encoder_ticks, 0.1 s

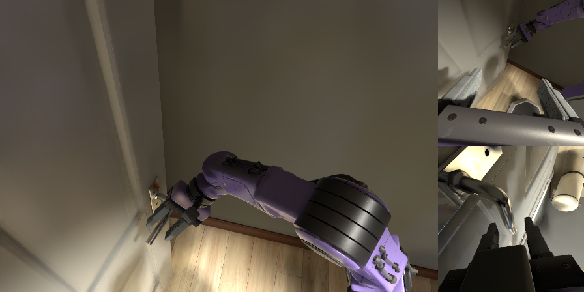R joints 150 -11 -29 124 114 -71 19, 508 -278 1029, 55 47 -69, -82 16 -55, 46. L joints 147 54 78 111 124 73 -30, 397 55 1330, 23 -72 -66, -94 -33 3, 94. Torso joints 761. Camera 387 -11 1784, 4 -58 -82, -97 -20 10
3758,1918,1713,3457,3344,1246,2264,46,3723,2661,2931,3305,3454,2877,1705,94,761

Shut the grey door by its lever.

3734,1920,1737,3443,3367,1270,2244,46,3723,2661,2931,3306,3454,2878,1705,94,761
